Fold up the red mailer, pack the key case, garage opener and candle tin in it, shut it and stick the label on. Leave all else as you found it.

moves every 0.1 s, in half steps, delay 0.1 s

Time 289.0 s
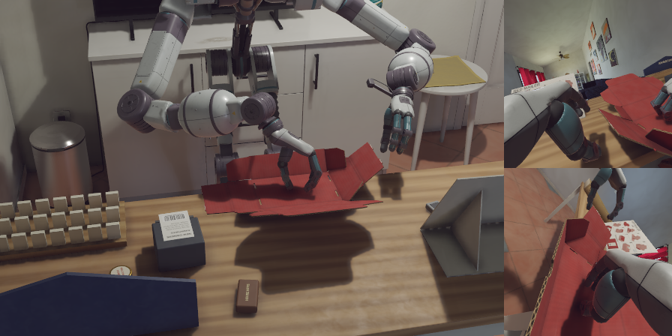C533 R531775658498591458598493481032t520534652i529585654m506586654e409753731 L601755676465580451486547587082t521493654i530391655m506391655e656735832

Ri500501501 L515514472517516524500
Rt502497501 L515514466517516524500e511470458
L511522458517516526500e484520448
L505522452517518526500e468546441
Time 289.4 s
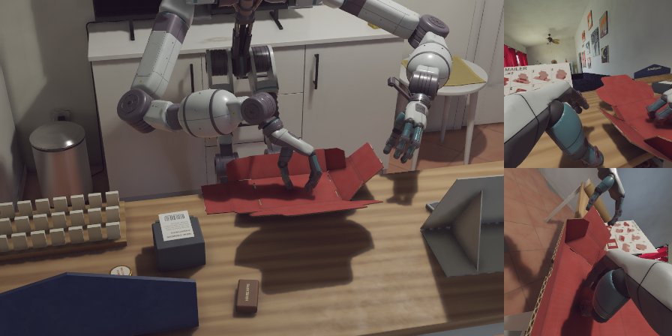C533 R531775658498591458598493481032t520533652i529585654m506586654e409753731 L604757672449578464489536593096t521500654i530384655m506384655e659727826

L500526446517520530500e458554425
Rt502497501 L500530430521524535500e441560394
L498540418527528539500
L494538418525528539500
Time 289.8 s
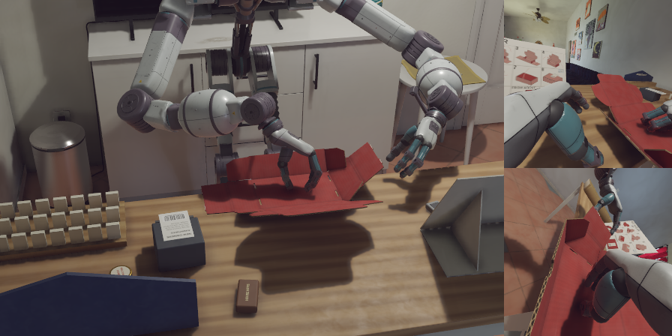C533 R531775658499591458598493481032t520533652i529584654m506586654e409753732 L603762660425565486499520598096t521500654i530383655m506383655e646741801

L494534426523526535500
L492534436521522529500
L486532442519518525500
L478536445519516521500
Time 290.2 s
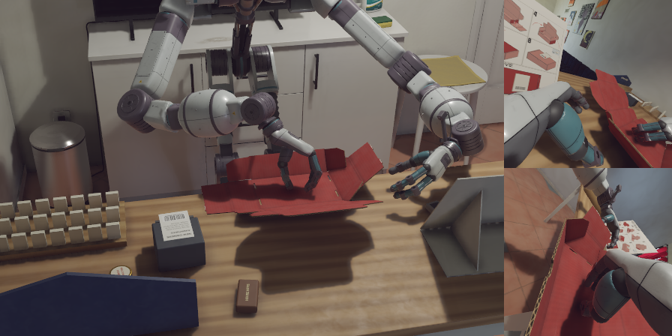C533 R531775657498591458598493481032t520533652i529585654m506586654e409753732 L601767647411544511515506599096t521500654i530383655m506383655e629742773

L459534451514512516500
L435532460508508508500
L425530472504504502500
L431520480502500500500e482518497
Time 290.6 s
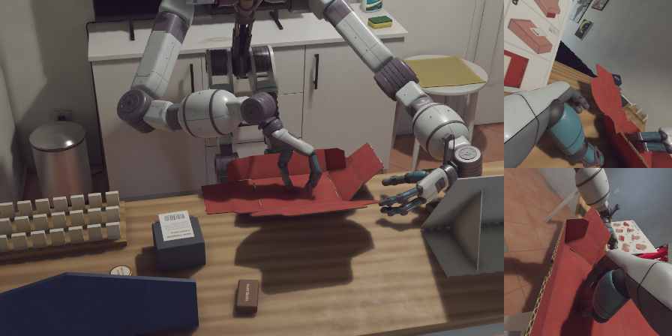C533 R531775657498591458598493481032t520533652i529585654m506586654e409753732 L592771639408533521522501597096t521500654i530383655m506383655e618739759

L442512488e494520510
L448508492e496520512
L462506493
L484506494
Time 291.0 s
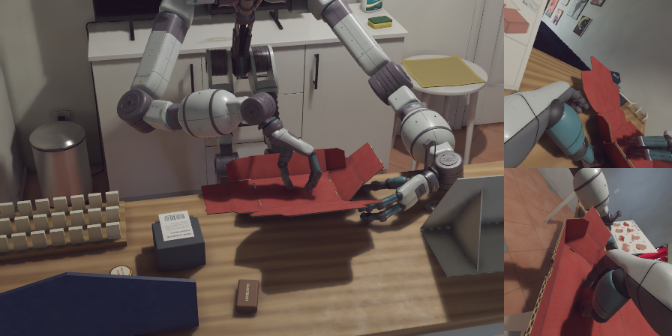C533 R531775657498591458598493481032t520533652i529585654m506586654e409753732 L579773637408533522523500597096t521500654i530383655m506383655e615743759

hold
hold
hold
hold
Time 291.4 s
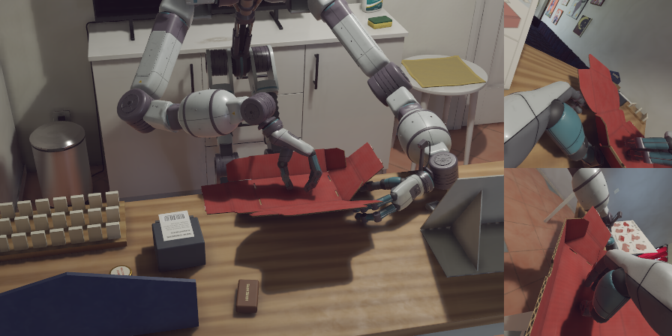C533 R531775657498591458598493481032t520533652i529585654m506586654e409753732 L577773637408533521522500597096t521500654i530383655m506383655e614744759

hold
L502506496
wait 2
R498526492 L500506496
R498508494t501492502i501506501m500505501
R498488498t501475504i501523504m500522503
R500464502t501459501i501539501m500538501
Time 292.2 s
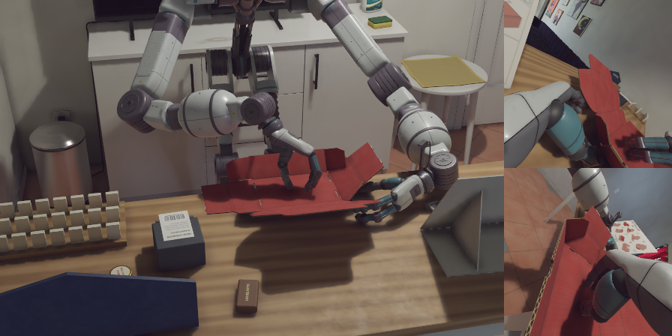C533 R531775657498591458598493481039t520530653i530589655m506590655e409753731 L577774636408533521522500597096t521500654i530383655m506383655e614744759

R500444510500502498500t502466499i500531498
R496442516504508498500t501477496i500520495m500521497
R494452516508516496500
R492470512510520494500i500506498
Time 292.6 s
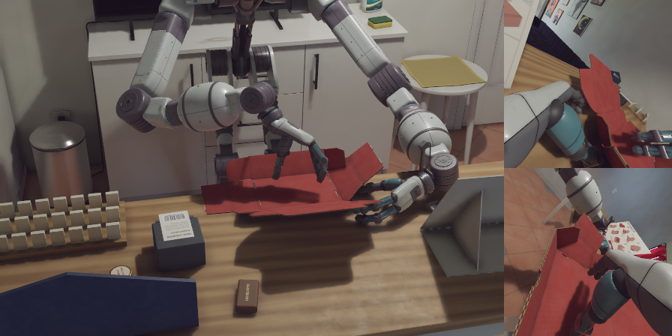C533 R531766659498591459597492479113t522491653i530624655m506626655e409751729 L577774636408533521522500597096t521500654i530383655m506383655e614744759

R492486512512522492500
R488494514512524492500
R486494514514528492500
R486496516514530492500
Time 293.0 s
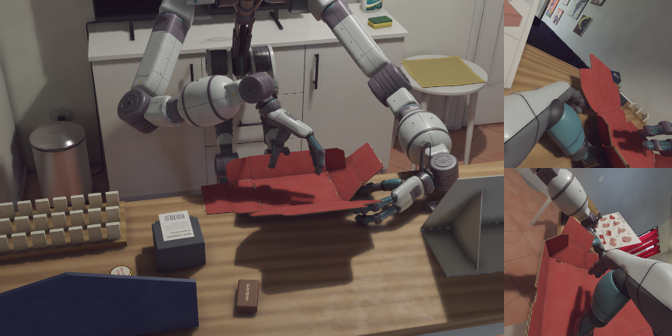C533 R529761662498594467592489462119t521486652i530626655m506630654e410753731 L577774636408533521522500597096t521500654i530383655m506383655e614744759

R486494514514530490500
R484496516514530490500
R484496514514530492500
R486496516514530492500e506512510
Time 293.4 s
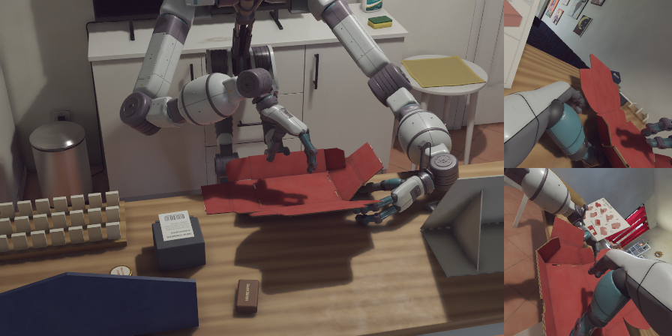C533 R525760666499598479579488439119t522486652i530626655m506630654e411758735 L577774636408533521522500597096t521500654i530383655m506383655e614744759

R486496516516530492500
R484496516516530492500
R484494514514530492500
R484496514514530492500
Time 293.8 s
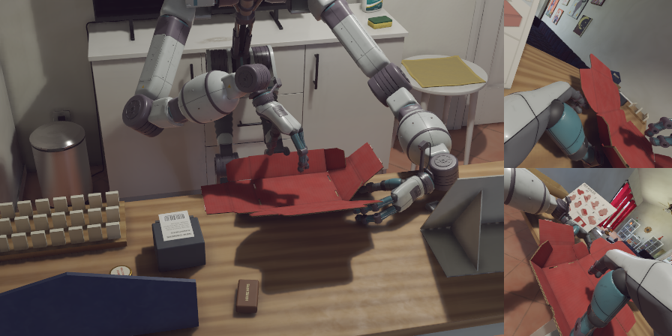C533 R523759670502599489565490424119t522486652i530626655m506630654e412760737 L577774636408533521522500597096t521500654i530383655m506383655e614744759

R484496516514530492500
R484496516514530490500
R484496516514530490500
R484496514514528492500
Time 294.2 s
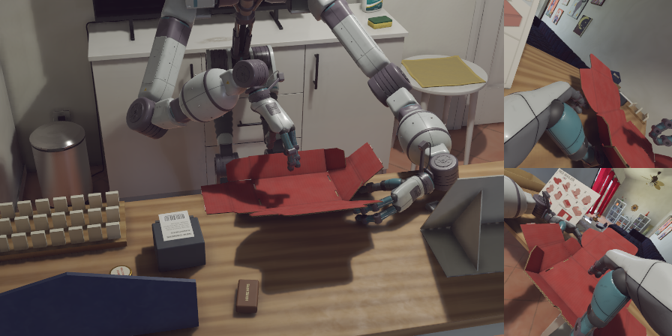C533 R520758674508600498545494411119t522486652i530626655m506630654e414764740 L577774636408533521522500597096t521500654i530383655m506383655e614744759

R486500512514524494500
R486506512512522494500
R488514512510522494500
R490538512508518496500
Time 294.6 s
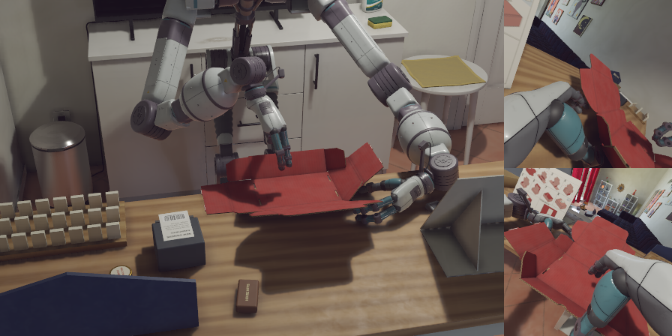C533 R517758677515599505527501404119t522486652i530626655m506630654e417768744 L577774636408533521522500597096t521500654i530383655m506383655e614744759

R492562510506512498500
R496564498504506498500e487518530
R502552490e488510516
R504538488e494506510
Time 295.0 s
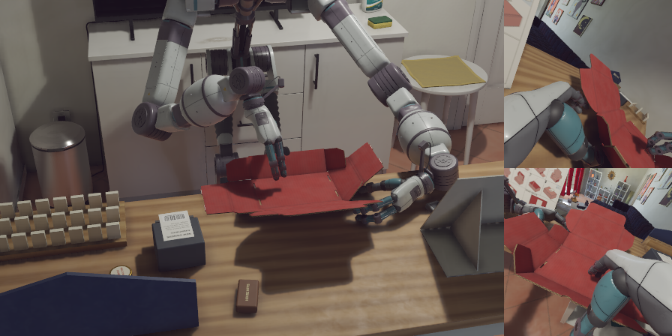C533 R515768679518598508518505402119t522486652i530626655m506630654e416773750 L577774636408533521522500597096t521500654i530383655m506383655e614744759

R504532494
R502526498
R500528502
R500528502m500501501
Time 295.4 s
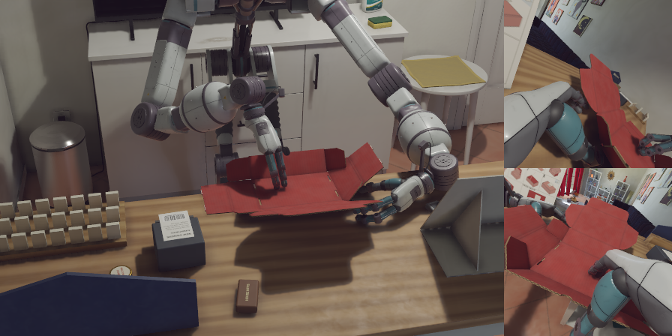C533 R516774677518598507518504402119t522486652i530626655m506629654e415774752 L577774636408533521522500597096t521500654i530383655m506383655e614744759

hold
R502524498508500502500m499501502
hold
Rm498502502
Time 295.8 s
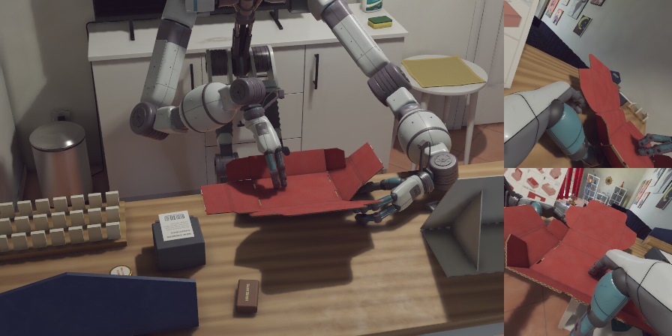C533 R516775677518598503517500401119t522486652i530626655m507629653e414774754 L577774637408533521522500597096t521500654i530383655m506383655e614744759

Rm498502502
hold
Rm498503502
hold
hold
Rm498504501
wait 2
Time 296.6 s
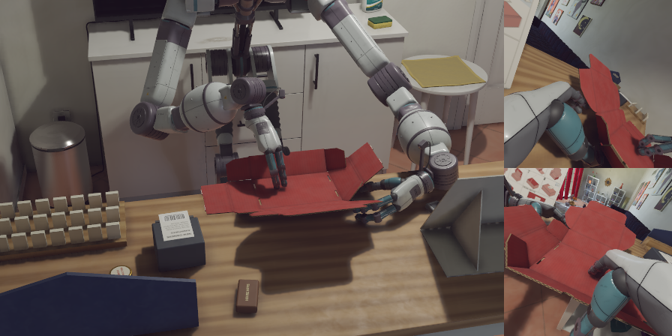C533 R516775677518598502517499401119t522486652i530627655m506629655e414775754 L577773637408533521522500597096t521500654i530383655m506383655e614744759

Rm498505501
hold
R500524498
Rm497505501
Rm497505500
hold
Rm498505500
Rm498505500
hold
Rm498506500
hold
Rm498506501
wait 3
R500522494516500500500t500508501i500499500m499500500
R502522490518500501500t500511502i500495500m500495500
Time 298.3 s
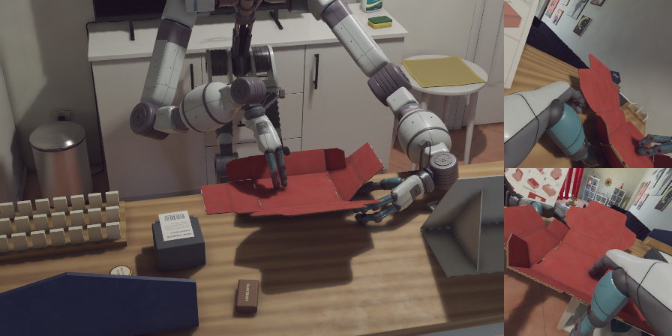C533 R516775677518598503517500401119t522488652i530625655m506630655e414775754 L577773637408533521522500597096t521500654i530383655m506383655e614744759

R502522488518500501500t500513501i500493500m500491500
R502520490518500501500t500511501i500495499m500489501 L498504498
R502520492518498501500t500511500m499488501 L488500508496506500500
R502520494518498501500t499498500i500496499m499486502 L477496519490510502500
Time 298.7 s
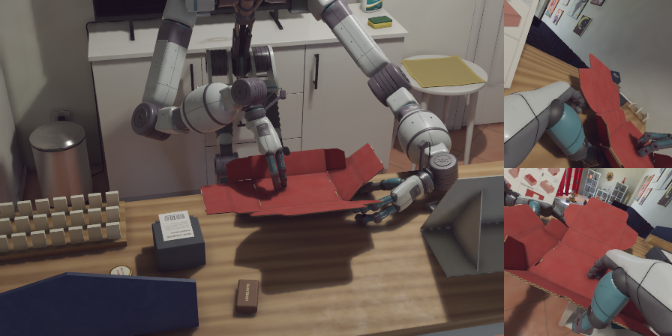C533 R516775675517598507517504402098t522502654i530616656m507624653e415774752 L576774637408533521523500597096t521500654i530383655m506383655e615744760

R502520494i500493499m499485502 L467494527488514500500
R502520496516500502500i500490500m499485502 L465492531488514498500t500498500m500501500
R502520498518500501500i500490500m499486502 L471486535492514490500t501494501i500503500m500502500
R502522498518500501500i500495500m499486502 L479486541495512482500t501490501i500506501m500504500
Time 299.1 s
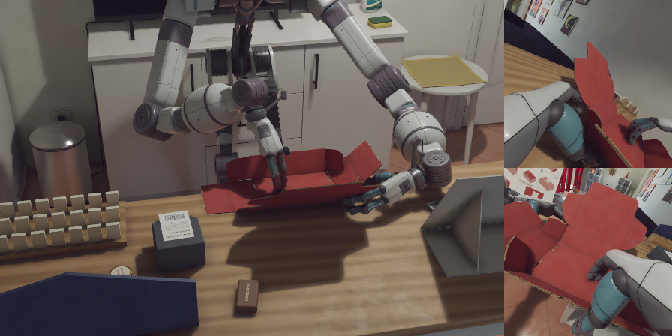C533 R516774673517598510517507402095t521497653i530607655m507618653e417772749 L570772643411536527532508594095t520499653i530383655m506384655e615747763

R502522498518500501500t500501500i500496500m499486502 L487484540497508476500m500503500
R502522498518500501500t501500500i500496500m499487502 L489488538499504472500t502497500i500502500e553484538
R502522498516500502500m499488501 L489490534499500474500t502501500e553480538
R502524498516500502500t501515502i500493500m499498501 L489492530499498478500t502503500i500499500
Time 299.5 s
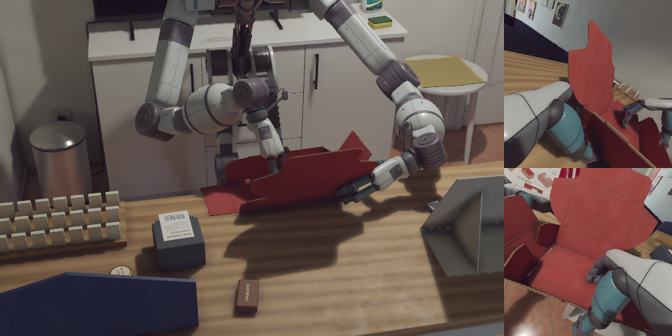C533 R517774672516598515518512402087t521497653i530601655m507607653e419771747 L567770652420552531538503593084t519492654i530388656m506387655e623746770

R502522498516500502500t502530501i500485498m499495500 L493498520500498486500i500499500m500501500
R502522496516502502500t502541498i500479496m499493500
R500522496514502502500m499493501 Lt502502500
R500520496514500500500t502529493i500482496m500482500 Li500500499
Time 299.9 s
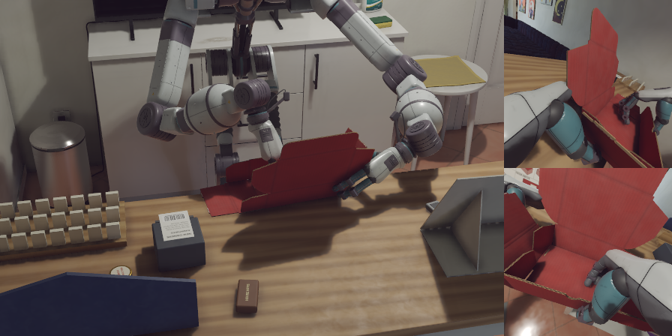C533 R517774671515597520517518403050t521520654i529579651m506601651e422770744 L566769656425559530537500593087t520495654i530386655m506388655e630744775

R500518494514500500500t502523495i500491499m500485501 Lm500499500
R500516492512502502500t501515497i500497501m499490502
R502512492510502502500t501501500i500507503m499501503
R502512494508502500500t501497500i500508503m499505503 Lt501501500
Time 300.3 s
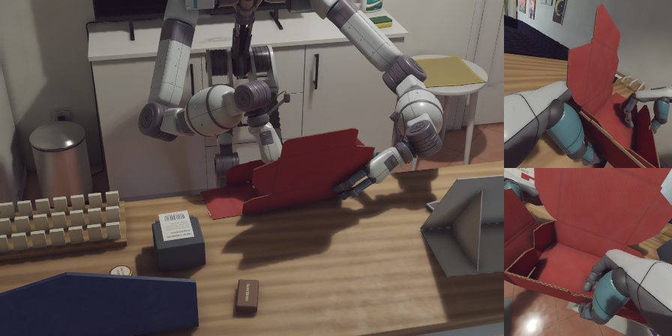C533 R517775671514596525517522404030t521528652i529572651m506584651e423769743 L566769656425559530537500593090t520496654i529384654m506387655e630744775

R500512494508500500500t501497500i500508502m500507503
R500510494508500500500t501503500i500499501m500501503
Rt501503500 Li501501501
Rt501503500i500497500
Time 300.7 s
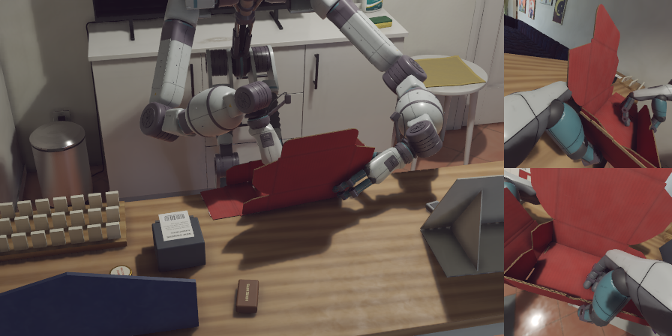C533 R517775669514595529517526405037t521523653i529578654m506581651e424769742 L566769656425559530537500593090t520497654i529384654m506387655e630744775

Rt501503500m499504503
Rt501503500i500501500 Li500501500
Rt501502500m500505503 L498502502502498498500
L496500516504484496500
Ri500501501 L493498532506470494500
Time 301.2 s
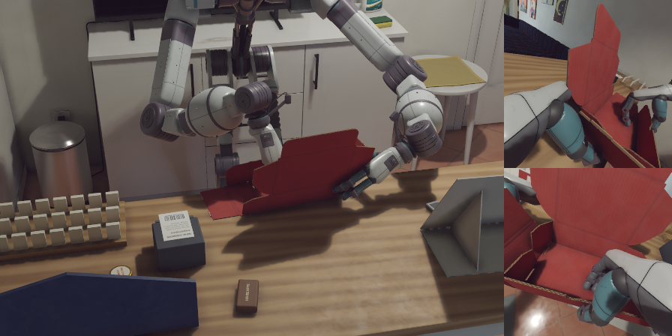C533 R517775669514595528517526405037t521521653i529577654m506580651e424768742 L566769657424559527532499595091t520497654i530384655m506387655e632744778

L489496542506460494500
L485492540506454496500
L485490524512458504500
Rm499506503 L486488508520464513500
